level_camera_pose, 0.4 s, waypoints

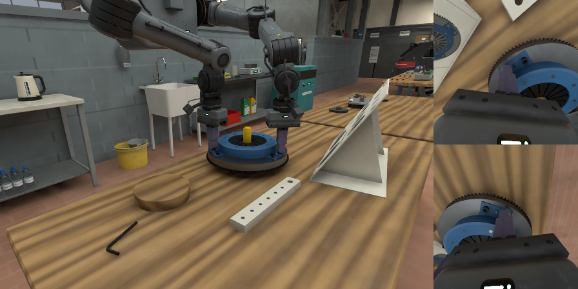R -19 282 804, 0 100 0, -73 0 68, 0. L 198 282 755, 0 100 0, -100 0 0, 0. Base. Camera 1218, -1 33 94, 100 2 0
R495571451500600500427500568000 L550571439500600500400500500000 B500500500

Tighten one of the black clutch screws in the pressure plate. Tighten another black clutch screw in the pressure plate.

R495572452500600500510500599000 L550572439500600500440500580000
